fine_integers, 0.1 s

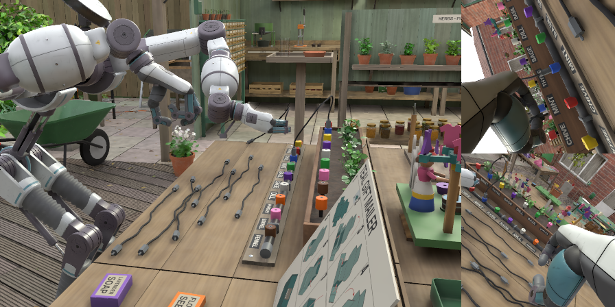R 642 -421 235, 0 -1 -100, 99 17 0, 10, tips 24 37 133, 26 80 135, 9 55 93. L 878 85 126, 73 64 -24, -66 75 0, 0, tips 24 -43 134, 27 -69 137, 9 -56 78. Base. Camera 1034 -1515 499, -21 94 -28, 98 22 -1
64177,-42080,23502,20221,23968,-47,953,2409,3719,13338,2597,7963,13534,890,5460,9260,87783,8452,12622,-6485,17200,5074,0,2425,-4346,13390,2711,-6947,13696,878,-5605,7803,0,0,0

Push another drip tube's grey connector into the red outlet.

64223,-42021,23625,20213,23962,-35,971,2413,3640,13361,2624,7988,13505,890,5463,9273,91092,8651,10072,-5724,17111,4548,0,2916,-7244,11479,3403,-4065,11477,878,-5568,7768,6,-1,-1
